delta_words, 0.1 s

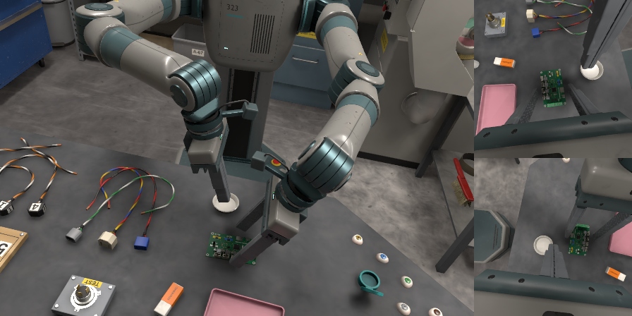R 28 584 545, 26 97 -4, -14 -1 -99, 0. L 68 622 455, -42 91 6, 14 0 99, 78. Camera 648, 6 66 75, 100 -10 0

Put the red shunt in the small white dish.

R right 6 down 17 away 27 tipaway 1 open 1 L right 27 up 51 near 4 tipaway 0
